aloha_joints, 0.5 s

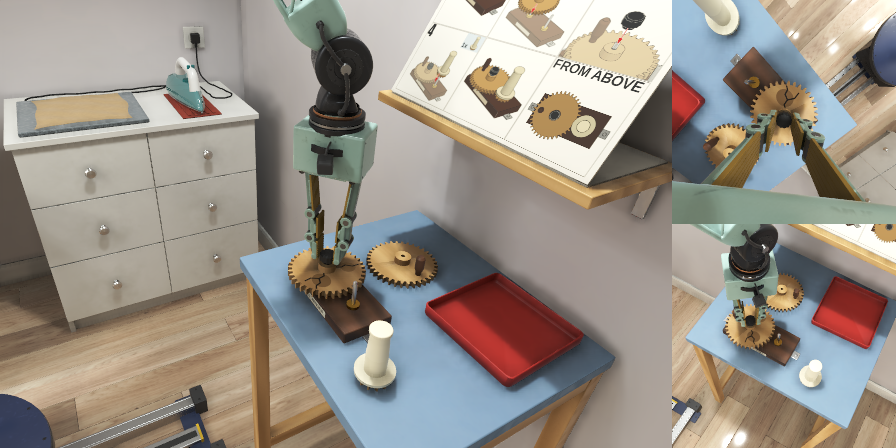R joints 23 55 90 0 35 117, 825 -339 92, 0 0 -100, -64 77 0, 29. Torso joints 224. Camera 448 -948 594, 46 71 -53, 86 -50 6
[0.403, 0.957, 1.573, -0.002, 0.610, 2.044, 0.17, 0.224]

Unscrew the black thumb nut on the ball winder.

[0.403, 0.957, 1.574, 0.000, 0.609, 1.494, 0.12, 0.224]
